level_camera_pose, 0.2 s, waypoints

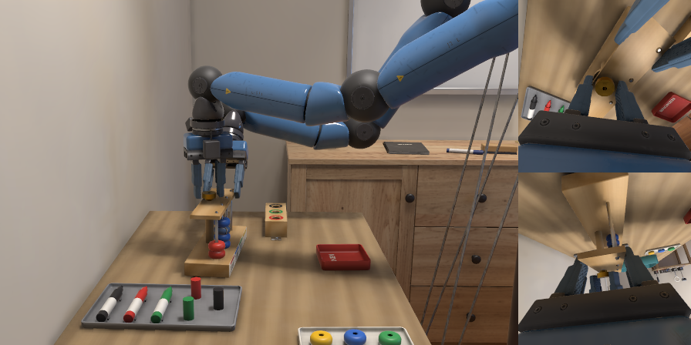R -83 328 1243, -8 71 -70, 99 0 -12, 58. L -106 309 1168, 0 100 0, 96 0 28, 38. Base. Camera 1213, 0 22 97, 100 0 0
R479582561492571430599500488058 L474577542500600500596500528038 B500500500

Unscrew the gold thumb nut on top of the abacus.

R479582561492571430599500488046 L474577542500600500598500481038
